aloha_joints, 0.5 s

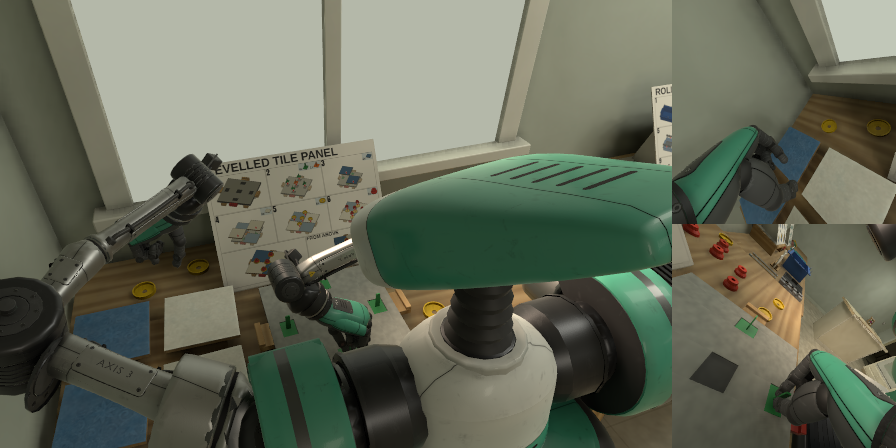R joints 99 -4 -104 90 -75 114 12, 325 36 63, -9 -4 -100, -15 -99 5, 0, tips 14 36 125, 17 49 125, 7 45 67, -10 41 59, -21 40 54. L joints 131 61 -116 109 70 -99 104, 507 341 217, 1 1 -100, -47 -88 -1, 15, tips 15 -26 124, 15 -68 125, 6 -44 74, -10 -40 66, -21 -39 59. Torso joints 248. Base. Camera -228 250 798, 76 -25 -60, -32 -95 0
[2.295, 1.061, -2.033, 1.904, 1.228, -1.727, 1.816, 0.15, 0.015, -0.026, 0.124, 0.015, -0.068, 0.125, 0.006, -0.044, 0.074, -0.010, -0.040, 0.066, -0.021, -0.039, 0.059, 1.728, -0.069, -1.806, 1.573, -1.312, 1.998, 0.208, 0.00, 0.014, 0.036, 0.125, 0.017, 0.049, 0.125, 0.007, 0.045, 0.067, -0.010, 0.041, 0.059, -0.021, 0.040, 0.054, 0.248, 0.000, 0.000, 0.000]

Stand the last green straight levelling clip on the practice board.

[2.291, 1.059, -2.034, 1.903, 1.227, -1.724, 1.817, 0.16, 0.015, -0.026, 0.124, 0.015, -0.068, 0.125, 0.006, -0.044, 0.074, -0.010, -0.040, 0.066, -0.021, -0.039, 0.059, 1.709, -0.029, -1.785, 1.649, -1.377, 1.968, 0.264, 0.00, 0.016, 0.044, 0.123, 0.018, 0.046, 0.123, 0.007, 0.045, 0.066, -0.010, 0.041, 0.059, -0.021, 0.040, 0.054, 0.249, 0.000, 0.000, 0.000]
